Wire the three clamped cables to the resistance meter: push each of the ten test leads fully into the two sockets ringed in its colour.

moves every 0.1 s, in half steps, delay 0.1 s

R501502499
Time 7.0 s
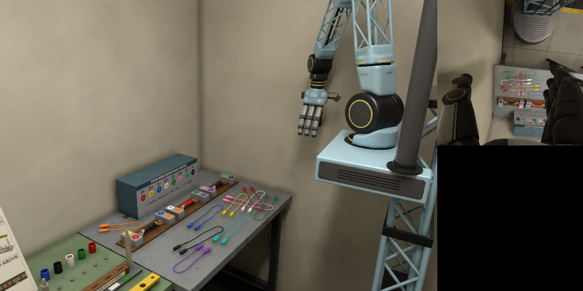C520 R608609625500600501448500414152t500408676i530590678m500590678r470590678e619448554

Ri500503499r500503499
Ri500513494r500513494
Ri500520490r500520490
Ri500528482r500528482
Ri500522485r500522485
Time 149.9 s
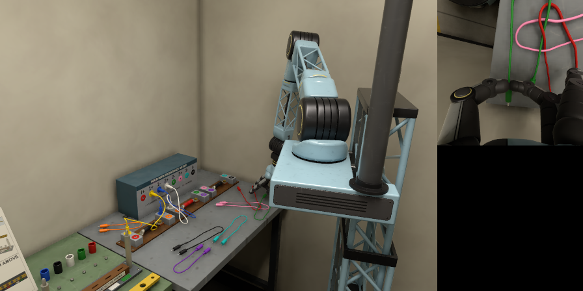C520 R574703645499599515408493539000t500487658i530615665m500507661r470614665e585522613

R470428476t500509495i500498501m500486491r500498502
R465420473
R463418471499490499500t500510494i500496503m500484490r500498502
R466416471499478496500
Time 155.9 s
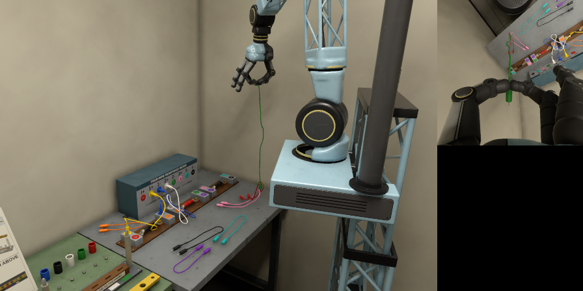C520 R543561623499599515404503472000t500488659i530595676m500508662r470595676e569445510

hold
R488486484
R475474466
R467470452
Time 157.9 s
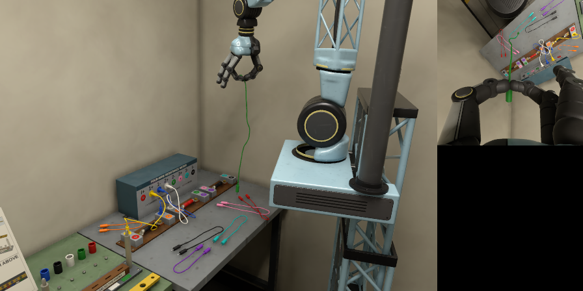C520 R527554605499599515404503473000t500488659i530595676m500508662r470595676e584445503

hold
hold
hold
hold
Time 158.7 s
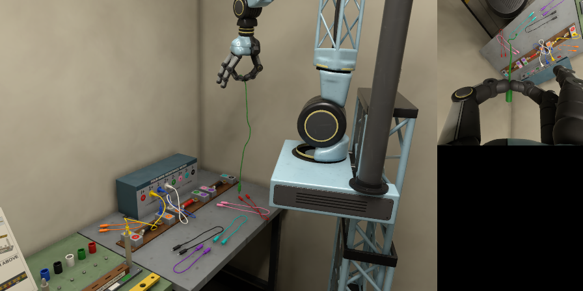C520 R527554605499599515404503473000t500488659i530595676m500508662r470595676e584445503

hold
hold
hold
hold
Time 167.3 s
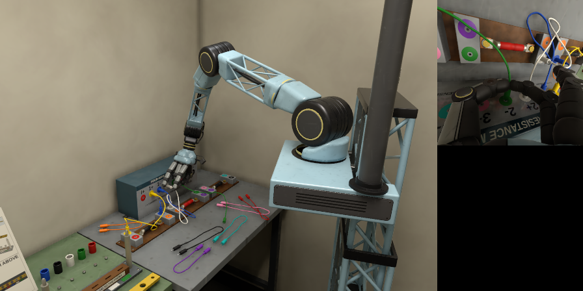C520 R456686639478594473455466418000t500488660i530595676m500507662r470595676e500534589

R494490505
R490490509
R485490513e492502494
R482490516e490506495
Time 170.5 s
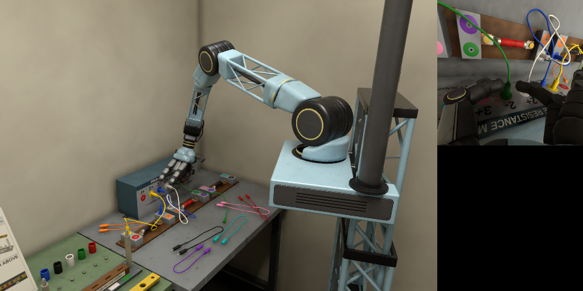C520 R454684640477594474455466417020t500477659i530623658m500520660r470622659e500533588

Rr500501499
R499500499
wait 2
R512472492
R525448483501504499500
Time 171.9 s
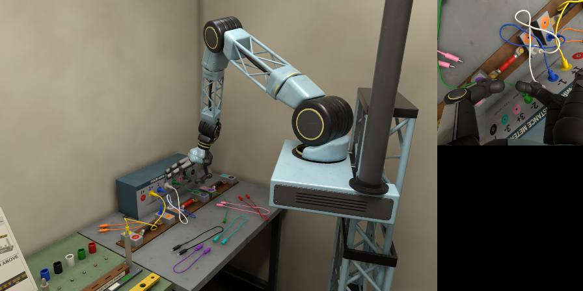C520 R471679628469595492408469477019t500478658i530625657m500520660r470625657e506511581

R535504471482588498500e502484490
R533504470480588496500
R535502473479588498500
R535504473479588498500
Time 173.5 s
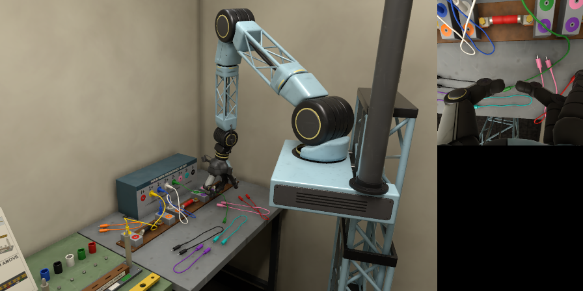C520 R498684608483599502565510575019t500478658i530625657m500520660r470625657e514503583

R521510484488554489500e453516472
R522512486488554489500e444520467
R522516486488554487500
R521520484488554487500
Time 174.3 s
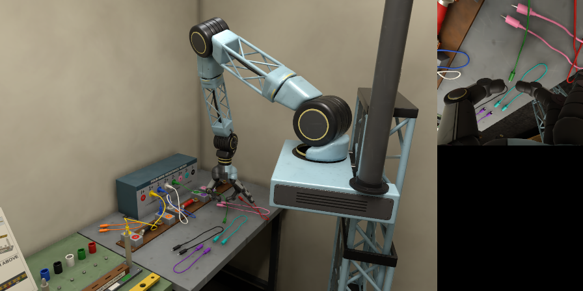C520 R507690602497600491600504508019t500478658i530625657m500520660r470625657e491515570

R510542493495528488500
R506532497496514493500
hold
hold
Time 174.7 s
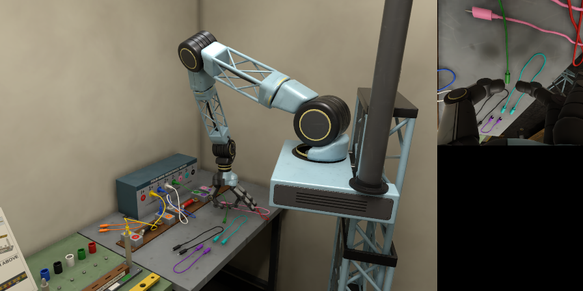C520 R510699599504599485598493480019t500478658i530625657m500520660r470625657e483526567

hold
hold
R499520499
R499540499501498501500
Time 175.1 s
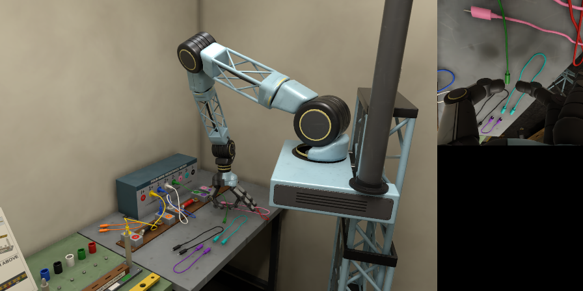C520 R510699599505599485598492480019t500478658i530625657m500520660r470625657e483527567

R499550499
R499544499501498501500
R499538499
R500528500e497526508
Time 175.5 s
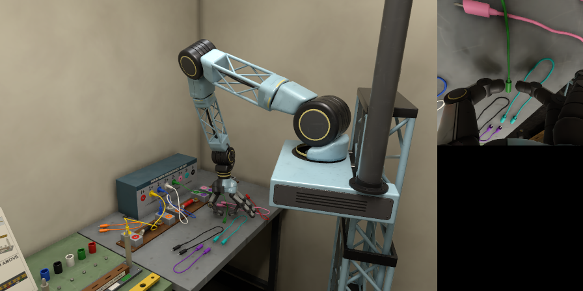C520 R510708599504599485598493482019t500478658i530625657m500520660r470625657e483534571

R500516500e497516503
hold
hold
Rt500501500m500498500
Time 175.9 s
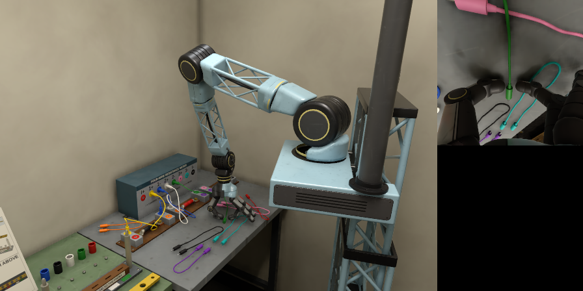C520 R510712599504599485598493482019t500479657i530625657m500520660r470625657e483537572

Rt500504500m500495500
hold
Rt500504500m500495500
Rt500503500m500495500
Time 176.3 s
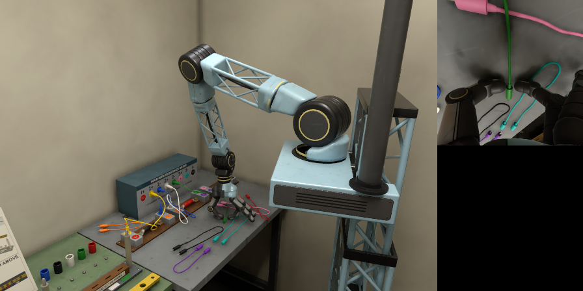C520 R510712599504599485598493482014t500480658i530625657m500518660r470625657e483537572

Rt500503500m500495500
Rt500503500m500495500
Rt500504500m500495500
Rt500504500m500495500
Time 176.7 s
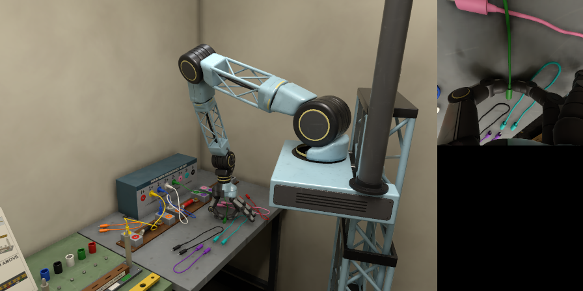C520 R510712599504599485598493482004t500484658i530625657m500511660r470625657e483537572

Rt500501500m500499500
R500498500t500503498i500497502m500494497r500498502
R500490500i500496504r500496504
R500478500i500495504r500495504
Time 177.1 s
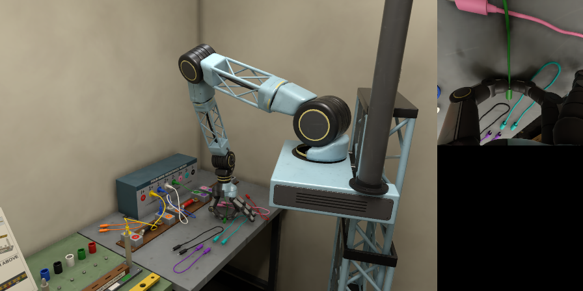C520 R510712599504599485598493482000t500486658i530624657m500510661r470624657e483537572

R500464500r500495504
R501458499i500498501r500498501
R501470499t500503498m500495497r500499501
Rt500504498i500505496m500494497r500498501
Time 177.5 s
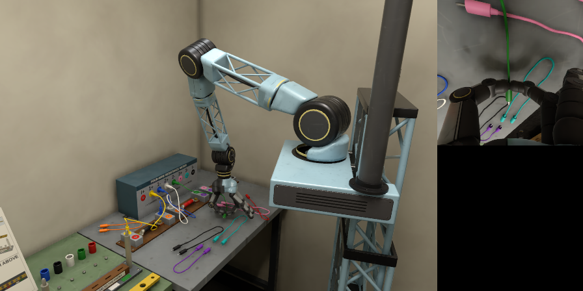C520 R510706599504599486598493482000t500486658i530616664m500508660r470619662e483531570

hold
Rt500505498i500504497m500492496r500497502
hold
Rt500506497i500501499m500491495r500498502
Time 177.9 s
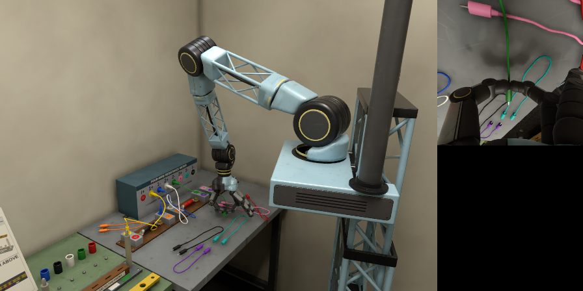C520 R510704599504599485598493482000t500487658i530618663m500508660r470617663e483530569

Rm500490494r500498502
R499496501
R497472506501496499500t500507496i500498501m500488493r500498502
R491446511503492494500t500508496i500497502r500498502
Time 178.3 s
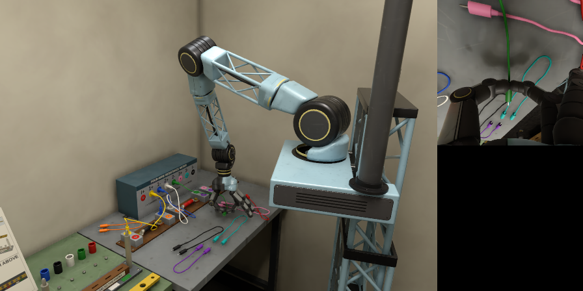C520 R510704599504599485598493482000t500487658i530619662m500508660r470615665e483530569

R479428524506478489500t500508495i500496503m500487492r500497502e480448440
R464424538511462485500t500509495i500495504m500486491r500499500e481450434
R455432554509450483500e471472429
R452444563507444483500t500510494m500484490r500499501
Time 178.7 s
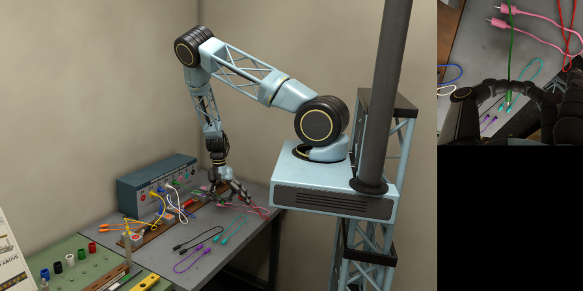C520 R507692603510599490599489493000t500487658i530615665m500508660r470612667e480520559

R449458563509446489500
R452472560517452498500m500483489r500497502
R465486548527462506500
R474494534535472512500t500511493m500482488r500499500
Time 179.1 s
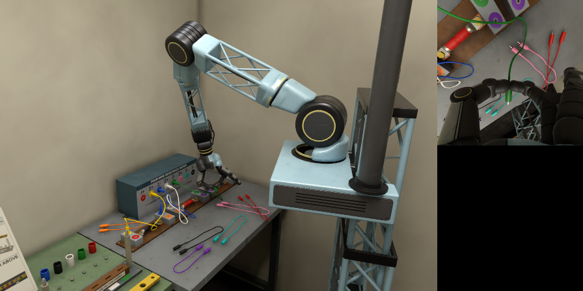C520 R497681615521598503593479529000t500487658i530612667m500508660r470612667e475518548

R480498523539478513500t500512493i500499500m500481488r500498501
R486498521539482513500
R488500519537486515500t500513492i500498501m500480486r500497502e564468571
R486500521539490516500i500496502m500479485e555486569
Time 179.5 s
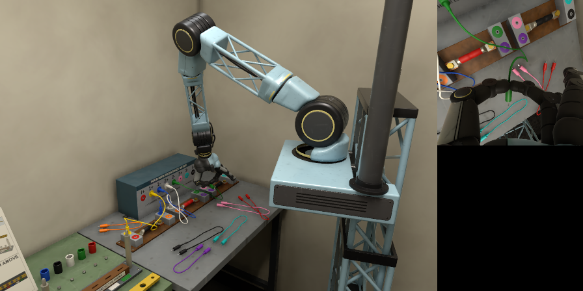C520 R491680623510595530588477542000t500487658i530611668m500508660r470609669e483510553

R484500518540492520500e530510551
R482500519543492523500t500514491i500496503m500477484r500498501e497534527
R481502520548492526500e463562504
R482506522550494528500t500515490i500497502m500476483r500498501e437590481
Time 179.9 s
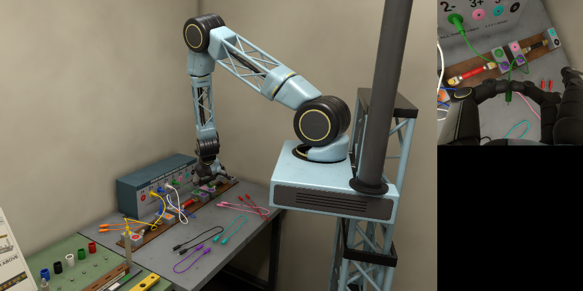C520 R487679629495581559587475542000t500487658i530607670m500508661r470606670e488511562

R480506523551494529500e433608480
R480504526551492529500t500516490m500475482r500498501e441620489
R483502529551492529500t500517489i500498501m500474481e455628503
R483504529551492529500e463636507
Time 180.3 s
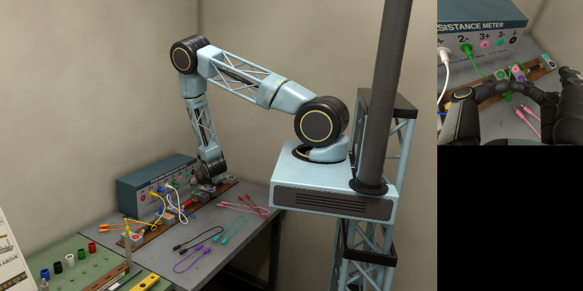C520 R482679635478554581590479538000t500487658i530604672m500508661r470604671e476531559

R479504530551492529500t500517488i500498501m500473479r500498501
R477508534548490529500
R477512540544490531500t500518487i500498501m500471478r500497502
R482522540534492526500
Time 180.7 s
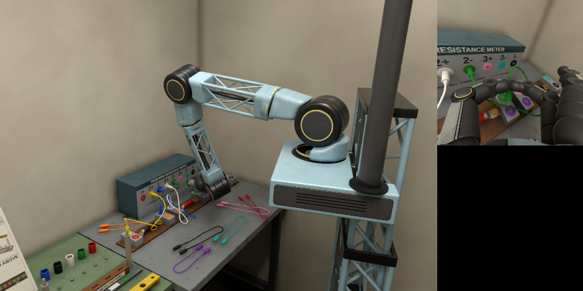C520 R477679642465518592591485538000t500488658i530602673m500508661r470602672e471557561

R486530535521494514500t500519487i500497501m500470477r500497501e499592499
R492528524e495562488
R495516510t500520486i500498501m500469476r500498501
Ri500499501m500468474r500499501
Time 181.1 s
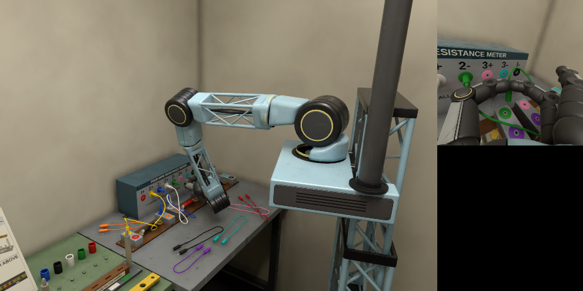C520 R473683649460499591591489540000t500488658i530599674m500508661r470599674e470576562

R504500502t500521485i500498501r500498501
hold
Rt500522484i500498501m500467472r500498501
hold
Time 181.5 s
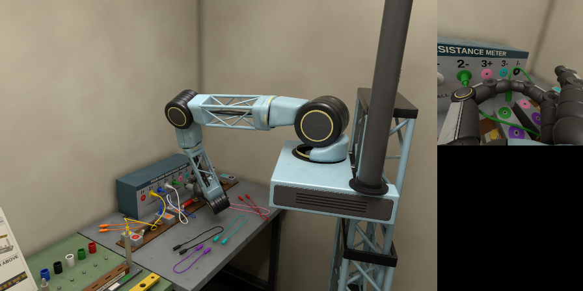C520 R473684650460499592591489540000t500488659i530598675m500508661r470597675e471577562

hold
Ri500498501m500466472r500498501
hold
hold
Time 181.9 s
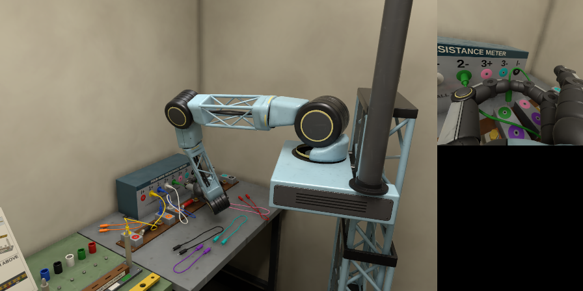C520 R473684650460499592591489540000t500488659i530596676m500508661r470596676e471577562

hold
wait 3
R496512498
R493524495500502503500
R496524496
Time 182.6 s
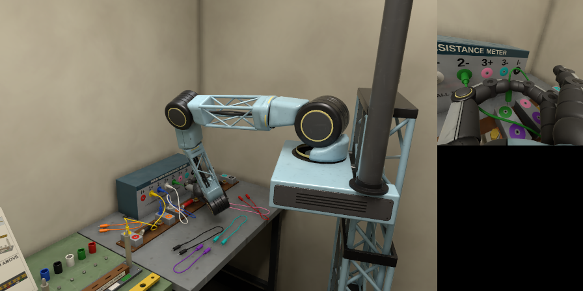C520 R473686649460499592591489540000t500488659i530595676m500508661r470595676e471577562

R497516497
R499512499
R500510500
R500508500
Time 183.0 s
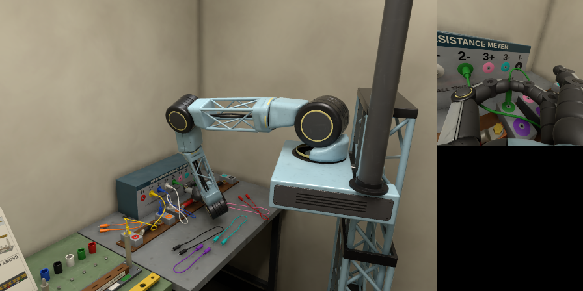C520 R472689649461498592592490539000t500488659i530595676m500508661r470595676e471581562

R501506499
R506506497
R509506495
R512504492
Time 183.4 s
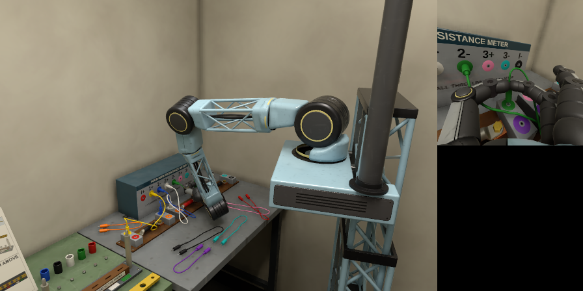C520 R473690649461498592592490539000t500488659i530595676m500508661r470595676e471582562

R515504489
R513504491
Rt500524482m500466470
hold
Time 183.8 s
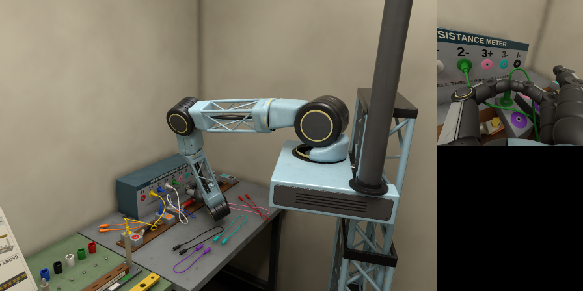C520 R474691648461497592592490539000t500487660i530595676m500507662r470595676e472583563

hold
hold
R504510496
R506514495
R506518495
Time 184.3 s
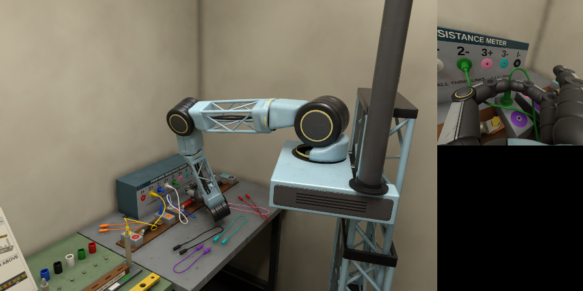C520 R475692648461497592592491539000t500487660i530595676m500507662r470595676e472584563

R506518495
R506520495
R506520495
R505520493
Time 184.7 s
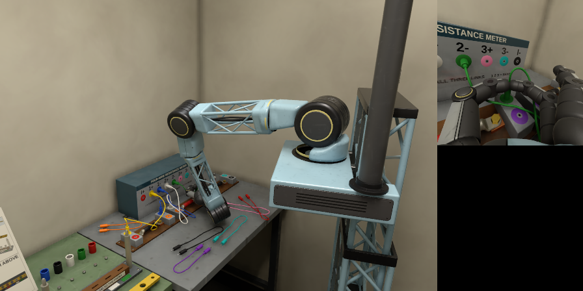C520 R475693648461496592592491539000t500488660i530595676m500507662r470595676e472586563

hold
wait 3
R505508493
R505500493m500465471
R505498493t500516487i500507496m500475479r500508496
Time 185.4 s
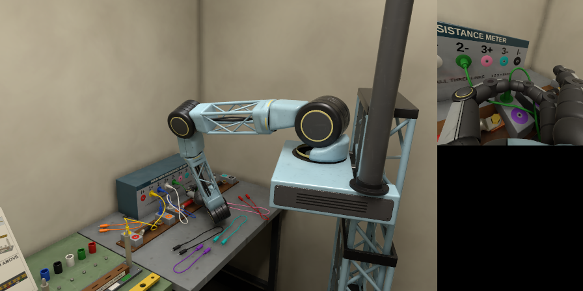C520 R475693648461497592592491539000t500488660i530595676m500507662r470595676e472586563

Rt500502495i500519490m500495492r500517491
Rt500492497i500522486m500511497r500522487
Rt500490498i500520486m500514498r500519487
Rt500490498i500512491m500515500r500514489
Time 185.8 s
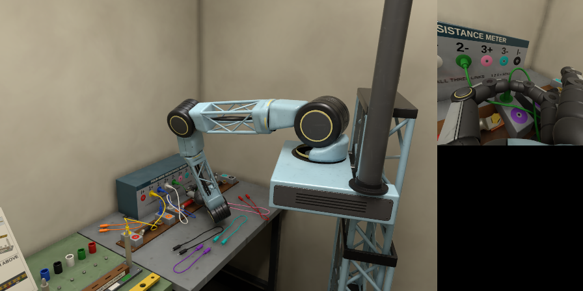C520 R475693648461498592592490539000t500486659i530611668m500508659r470610669e472585563

Rt500491499i500509493m500507501r500509492
hold
Rt500496500m500499501
hold
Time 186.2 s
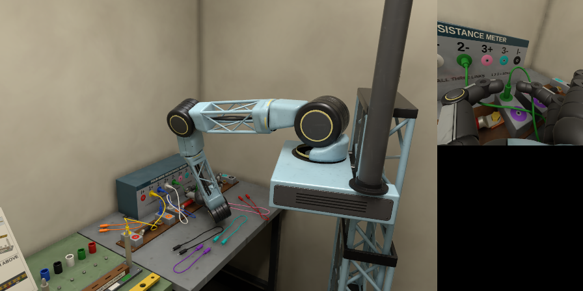C520 R475693647461498592592490539023t500475657i530624657m500521659r470623658e472585563

Rt500503500m500498499r500500501
Rt500507499i500497503m500495497r500497503
Rt500510498i500493506m500491495r500493506
Rt500509498i500491508m500491496r500493506
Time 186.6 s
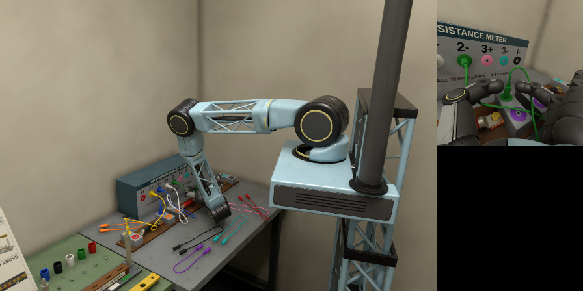C520 R475693647461498592592490539017t500478656i530623658m500518658r470623658e472585563

Ri500492506r500492506
Rt500503500i500492506m500499501r500492506
Rt500501501i500493505m500501502r500492506
R502500496m500503503r500492505
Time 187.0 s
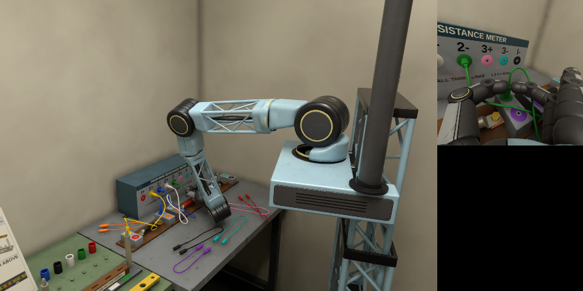C520 R475693647461498592592490539003t500485655i530610669m500511656r470614666e472585563

R513496472t500500501i500503498r500492505e491502484
R525490450499500499500i500507495r500496502e487494480
R537480448488504489500t500494502i500512491m500505502r500516489
R543472467474508480500t500493502m500507502r500518487e486406491
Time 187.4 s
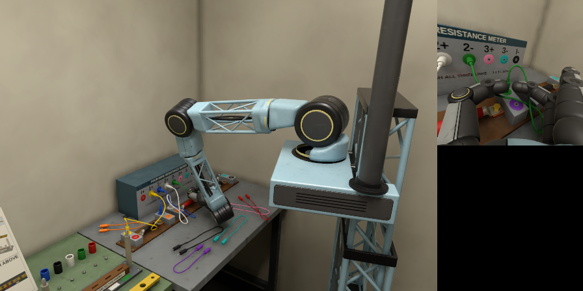C520 R479692640461500592592490539006t500484656i530610669m500514658r470606670e470584560

R542470487466510474500t500494501
R537474496460510471500r500506495e496370490
R534476505458510471500i500505496e506366492
R532480506455510471500i500505496e522360504
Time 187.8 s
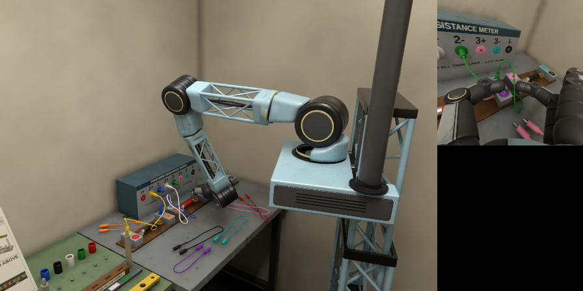C520 R486687637468525591591483537018t500479658i530615665m500520660r470622660e469563559

R534484507455508465500i500505496
R532482509458500457500i500505496
R531484507457492450500i500505495e550380514
R531486507457486447500e569384535
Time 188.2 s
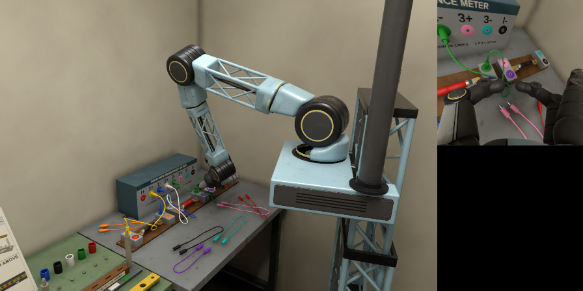C520 R493685638482558580587472540019t500478658i530620661m500520660r470625657e474537559

R531486510456480448500i500504496e572400538
R531488513454472450500i500503497e564422532
R528490513454468452500i500503497e554444527
R529492514453462454500e544464528
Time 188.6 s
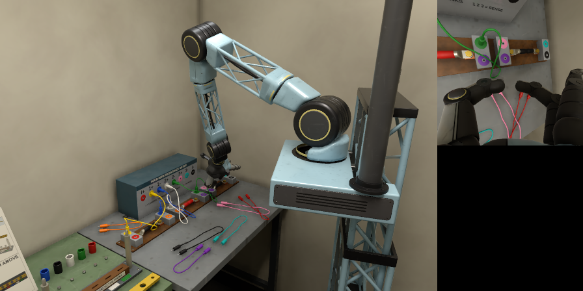C520 R500683639498582557566458562019t500478658i530620661m500520660r470625657e487517566

R532494514450456456500i500503497
R533496516445448460500i500503497
R536500516445442466500i500503497e569498570
R537500517447440475500i500503497e585502582
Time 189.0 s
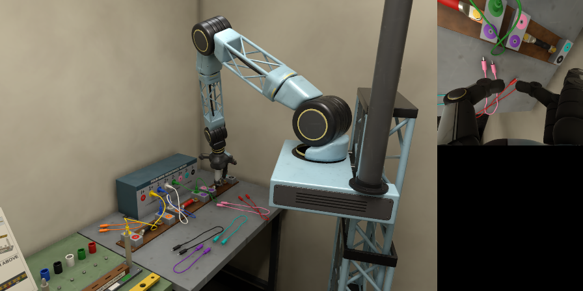C520 R507682641513595528529469591019t500478658i530617663m500520660r470625657e495512572

R536500516453442483500i500504496e589506581
R533502513458442489500e587512575
R532506512461440495500i500506495
R535510512462438502500
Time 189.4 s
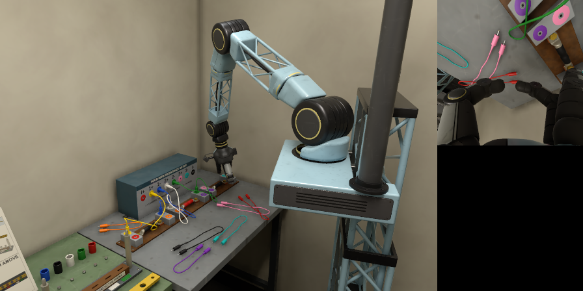C520 R515682644521598503484501599019t500478658i530615665m500520660r470625657e512513588

R538510512466436510500
R542510511478432517500i500505496
R543512509486428523500i500505496
R542516508494430527500i500505496
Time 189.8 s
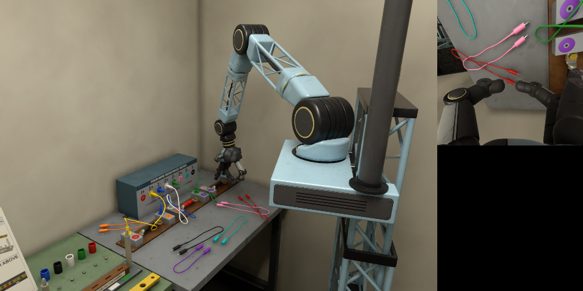C520 R525684646518598490434519572019t500478658i530619662m500520660r470625657e532516601

R539518508501436528500i500504496
R538522506504442529500i500503497
R537524505508446530500
R537528505511450530500
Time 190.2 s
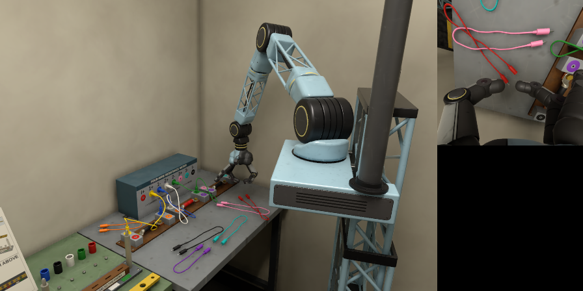C520 R533689648502600496406504534019t500478658i530624658m500520660r470625657e555516608

R529534506512460525500e598526519
R518542502509476519500e563538519
R504536499505488512500e535532514
R501518499e517516507
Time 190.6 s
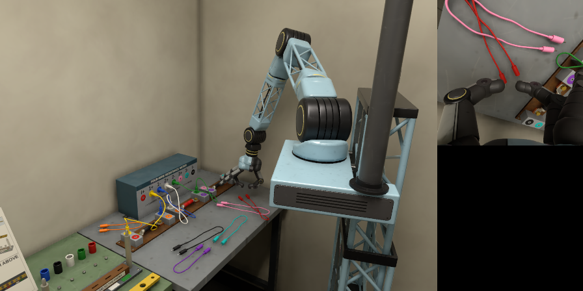C520 R538696649487599501401487509019t500478658i530624657m500520660r470625657e576521613

Re504504502
R501500499
R501500499
hold
